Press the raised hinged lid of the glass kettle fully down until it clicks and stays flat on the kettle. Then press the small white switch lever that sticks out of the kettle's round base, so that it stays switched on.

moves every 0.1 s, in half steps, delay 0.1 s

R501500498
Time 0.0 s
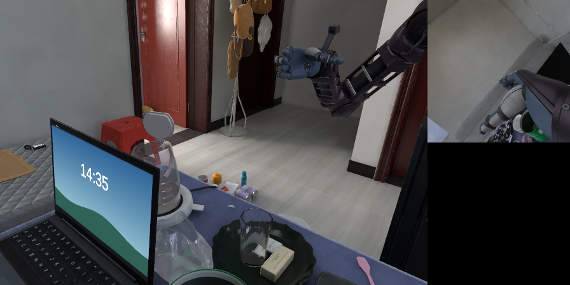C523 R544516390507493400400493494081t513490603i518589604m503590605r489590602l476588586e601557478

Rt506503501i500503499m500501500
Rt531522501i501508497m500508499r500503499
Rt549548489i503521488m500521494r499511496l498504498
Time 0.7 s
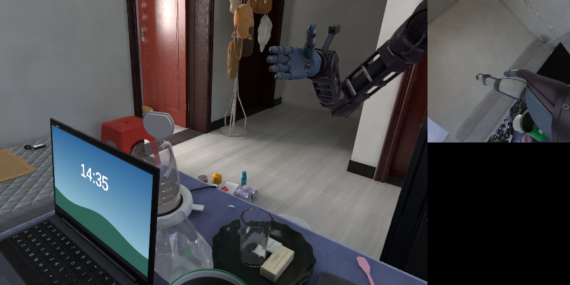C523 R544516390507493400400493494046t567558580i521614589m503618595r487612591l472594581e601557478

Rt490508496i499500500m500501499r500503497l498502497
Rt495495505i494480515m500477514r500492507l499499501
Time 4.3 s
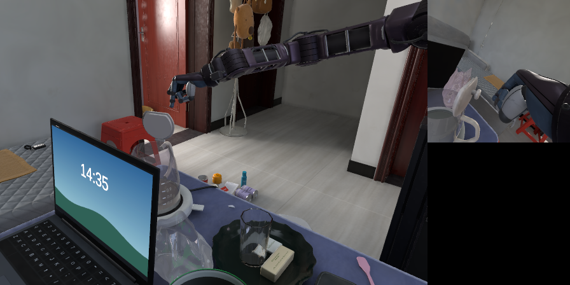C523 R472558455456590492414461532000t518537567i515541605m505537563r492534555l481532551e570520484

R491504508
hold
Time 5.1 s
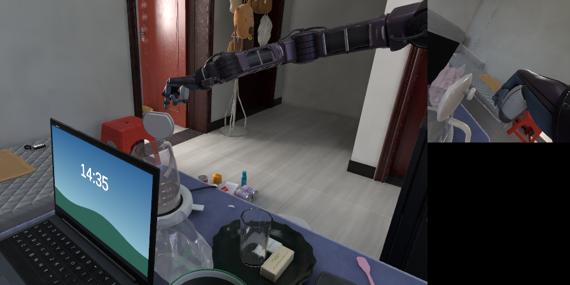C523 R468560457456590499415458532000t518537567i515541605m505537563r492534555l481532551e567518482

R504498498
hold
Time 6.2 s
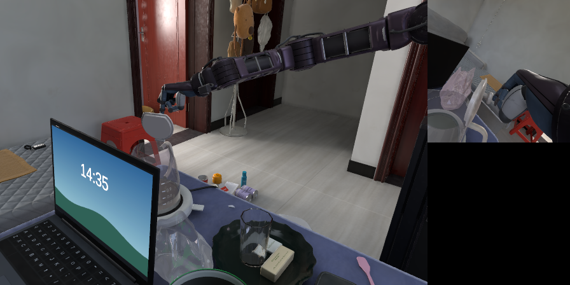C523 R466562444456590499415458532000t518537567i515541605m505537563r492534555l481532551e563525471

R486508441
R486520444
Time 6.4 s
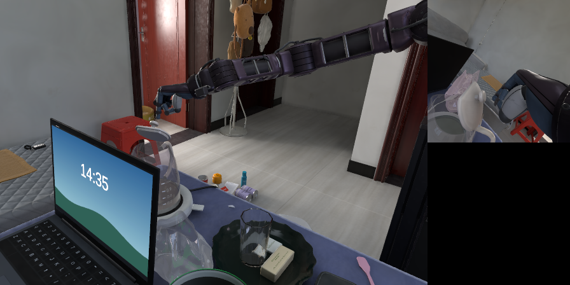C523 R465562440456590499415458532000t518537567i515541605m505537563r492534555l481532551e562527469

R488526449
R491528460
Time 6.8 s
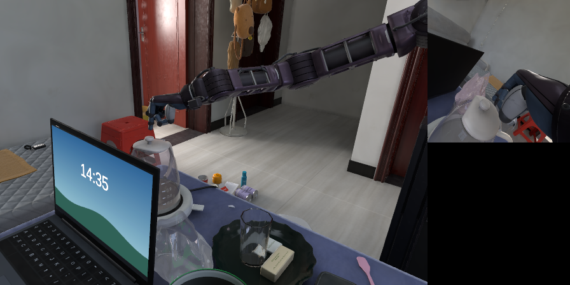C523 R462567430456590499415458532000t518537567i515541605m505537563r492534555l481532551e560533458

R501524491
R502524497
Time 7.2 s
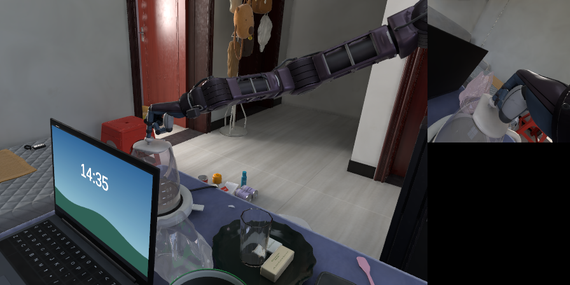C523 R461571428455589499415458532000t518537567i515542605m505537563r492534555l481532551e560535454

hold
hold
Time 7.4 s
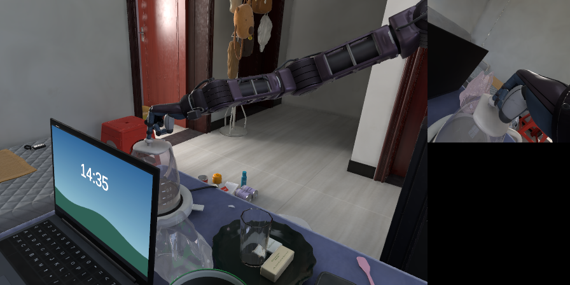C523 R461571428454589499416457532000t518537567i514542605m505537563r492534555l481532551e560536453

R500520500i500495498
Ri500496499
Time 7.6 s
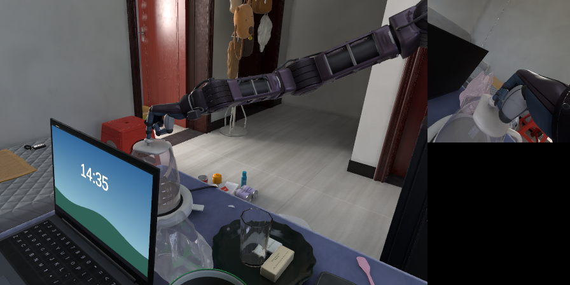C523 R461571428454589499416457532000t518537567i514542605m505537563r492534555l481532551e560536453

R500510500
R500490500i501495498
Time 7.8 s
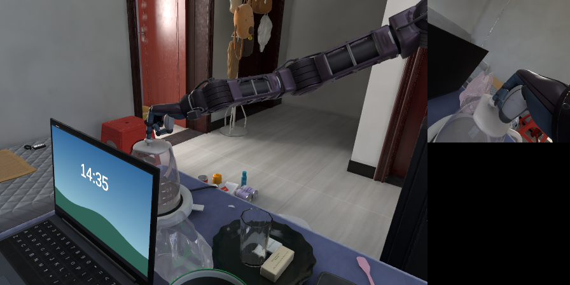C523 R461571428454589499416457532000t518537567i514542605m505537563r492534555l481532551e560536453

R516476500i500496499e500484528
R546468496499500497500e509478556
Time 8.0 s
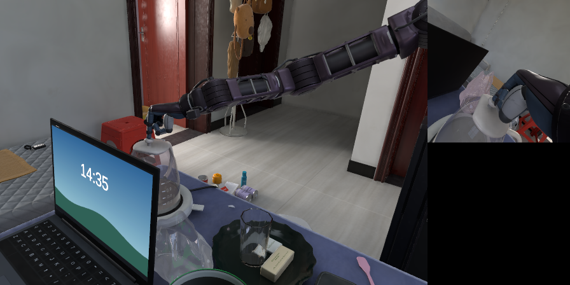C523 R461571428456590499415458532000t518537567i515538604m505537563r492534555l481532551e560536454

R580478493i500501501e521484572
R598500490499498497500i500502501
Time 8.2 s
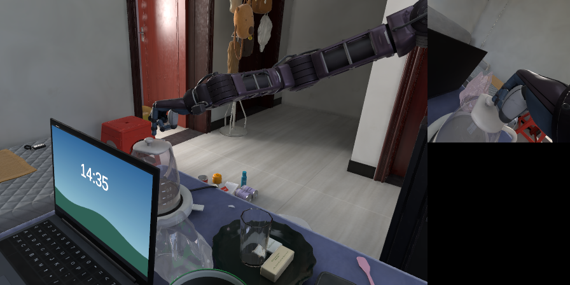C523 R466568427456590499415459532000t518537567i515538604m505537563r492534555l481532551e561534458

R600526491
R593548491500498496500
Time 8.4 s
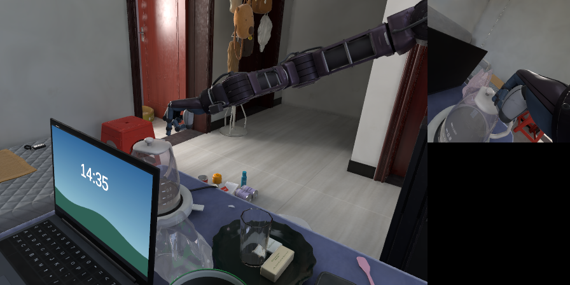C523 R476568426456590499414459532000t518537567i515539604m505537563r492534555l481532551e563533465

R581568491500498496500
R564582493
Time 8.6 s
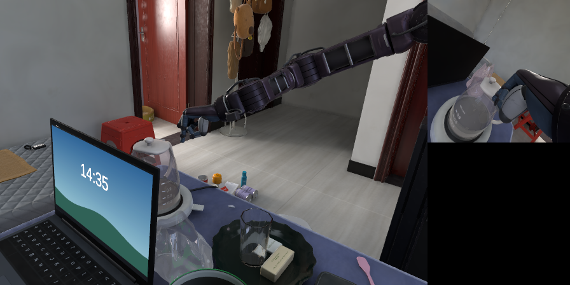C523 R485574426457590498414460531000t518537567i515540605m505537563r492534555l481532551e567534470

R550596494502498497500
R534602497502496497500
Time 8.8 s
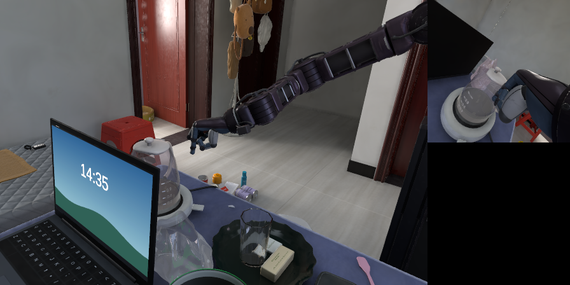C523 R490582425458591498413461531000t518537567i515540605m505537563r492534555l481532551e570537472

R523604497e525546477
R513606498499498497500e521546468
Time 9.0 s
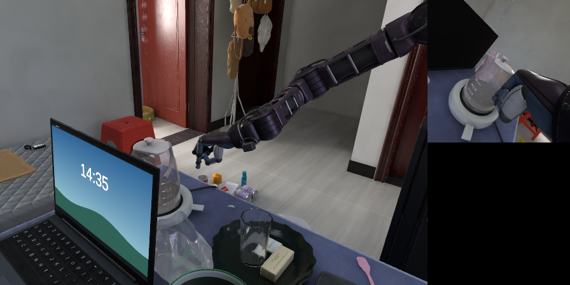C523 R493592425459591498412462529000t518537567i515540605m505537563r492534555l481532551e573543470

R506596497499498497500e518542462
R504580498e514536464
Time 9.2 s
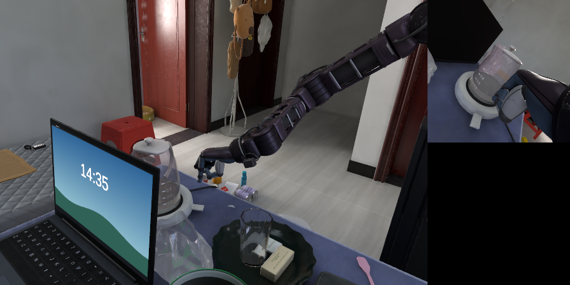C523 R494603425460592498412463529000t518537567i515540605m505537563r492534555l481532551e575547467

R503550499
R503524499
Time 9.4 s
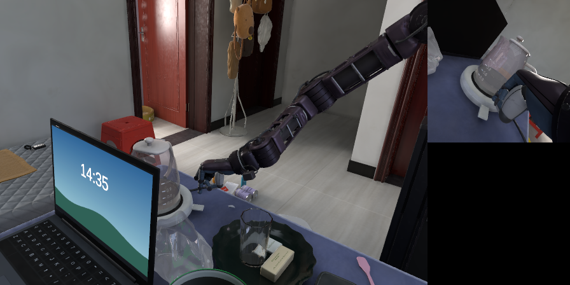C523 R494610424461592498412463528000t518537567i515540605m505537563r492534555l481532551e577551464

hold
hold
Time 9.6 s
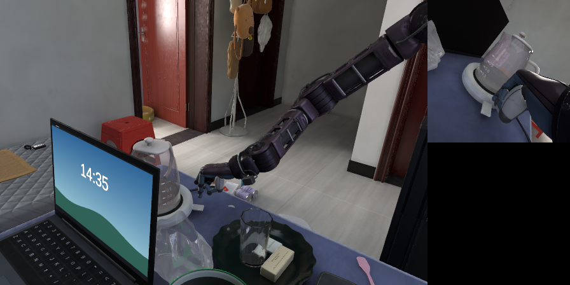C523 R495612424461592497412463529000t518537567i515540605m505537563r492534555l481532551e577552462

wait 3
R499498502
hold
hold
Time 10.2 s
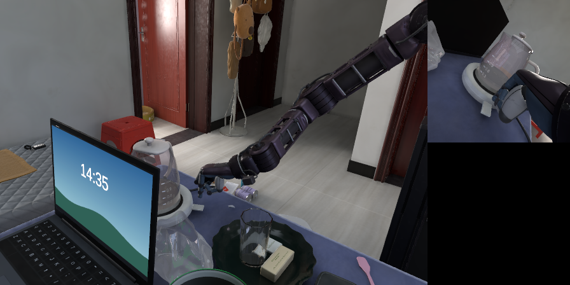C523 R494612424461592497412463529000t518537567i515540605m505537563r492534555l481532551e577552462

hold
R501514503
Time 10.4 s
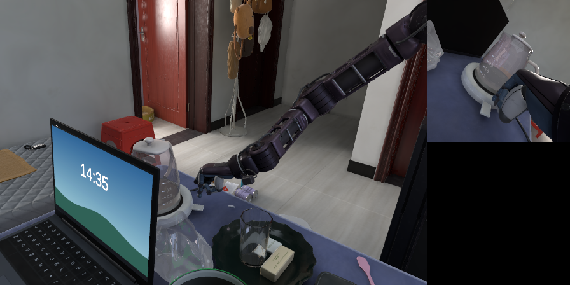C523 R494612425461592497412463529000t518537567i515540605m505537563r492534555l481532551e577552462

R502530504
R502536504
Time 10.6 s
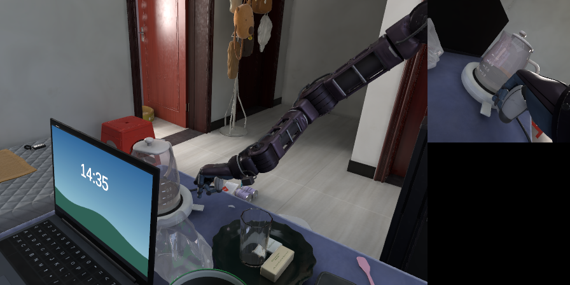C523 R494614425461592497412463528000t518537567i515540605m505537563r492534555l481532551e577552462

R502532501
R501526498
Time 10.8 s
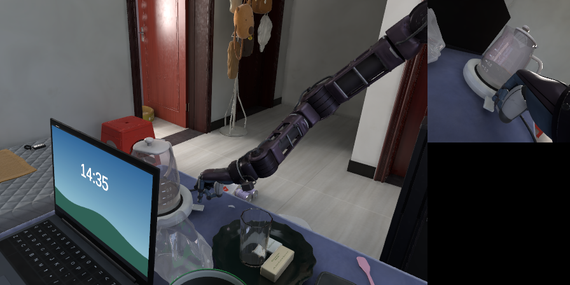C523 R494617426461592497412463529000t518537567i515540605m505537563r492534555l481532551e578554460

R502522497
R503516499
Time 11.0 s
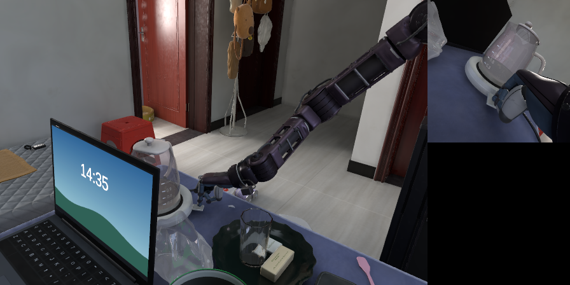C523 R494620425461592498412463528000t518537567i515540605m505537563r492534555l481532551e578555458

R503514499
R502514501
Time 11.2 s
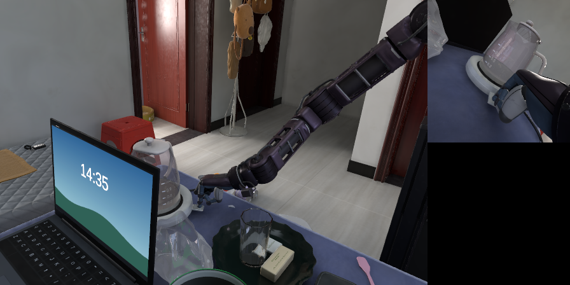C523 R495621425460592497412463528000t518537567i515541605m505537563r492534555l481532551e579556456

hold
hold
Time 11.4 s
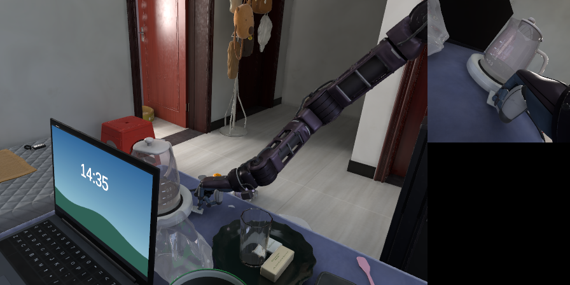C523 R494623425461592498412463528000t518537567i515540605m505537563r492534555l481532551e579557456

hold
R503468499
R507434500i499500500
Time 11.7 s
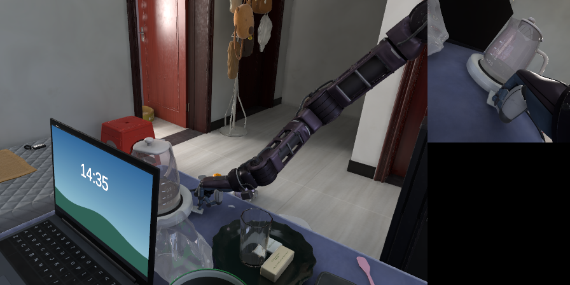C523 R494623425461592497412463528000t518537567i515540605m505537563r492534555l481532551e579557456

R516402500e488456569
R532396497
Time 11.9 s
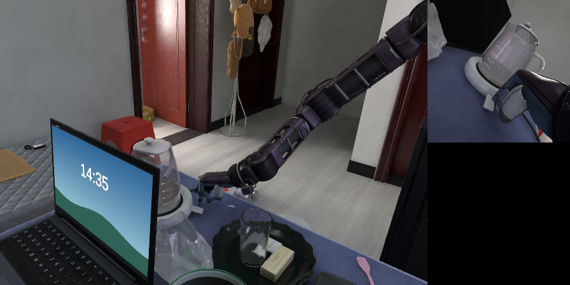C523 R495617425461592497412463529000t518537567i515540605m505537563r492534555l481532551e579555460

R541400496
R543418497
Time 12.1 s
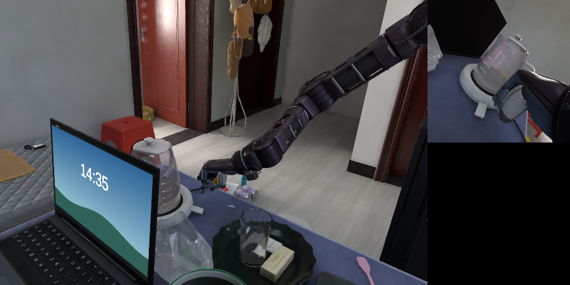C523 R497607425460592497412463529000t518537567i514540605m505537563r492534555l481532551e577550467

R530448496
hold
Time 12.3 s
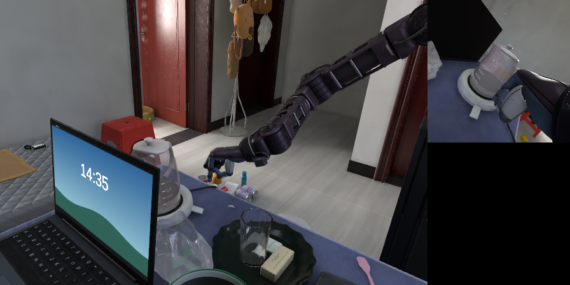C523 R502597425460592497412463528000t518537567i514540605m505537563r492534555l481532551e577545474

hold
hold
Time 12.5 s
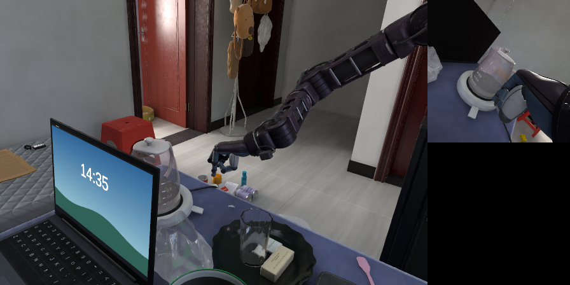C523 R503596425461592497412463529000t518537567i514540605m505537563r492534555l481532551e577545474

hold
hold
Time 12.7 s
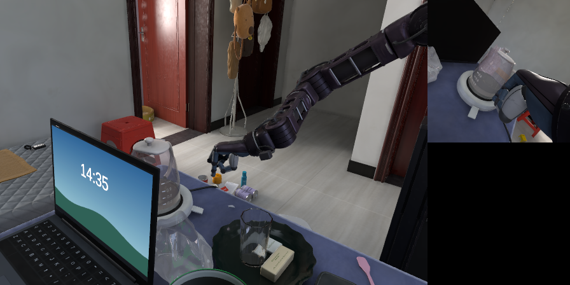C523 R503596425461592497412463529000t518537567i514540605m505537563r492534555l481532551e577545474

hold
hold
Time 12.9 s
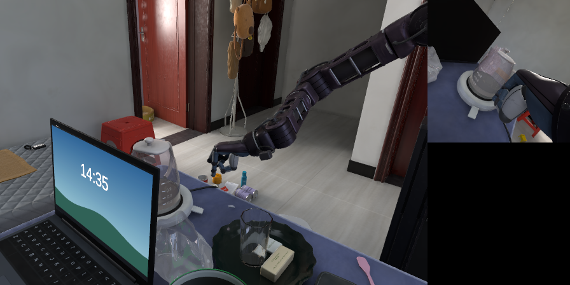C523 R503596425461592497412463529000t518537567i514540605m505537563r492534555l481532551e577545474

hold
hold
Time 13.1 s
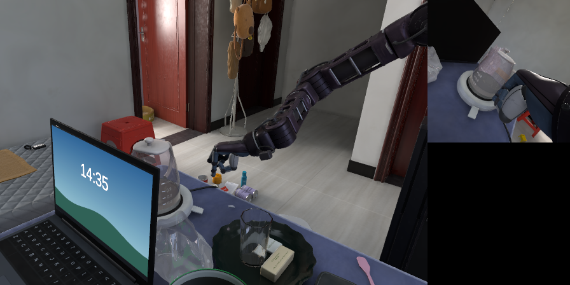C523 R503596425461592497412463529000t518537567i514540605m505537563r492534555l481532551e577545474

hold
hold
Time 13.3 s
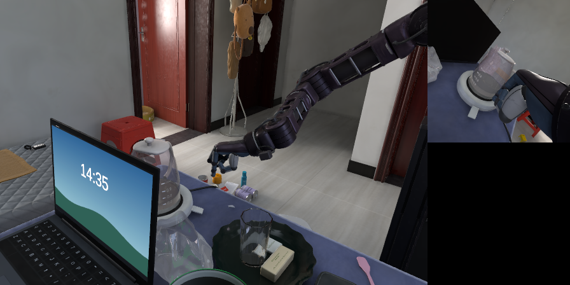C523 R503596425461592497412463529000t518537567i514540605m505537563r492534555l481532551e577545474

done
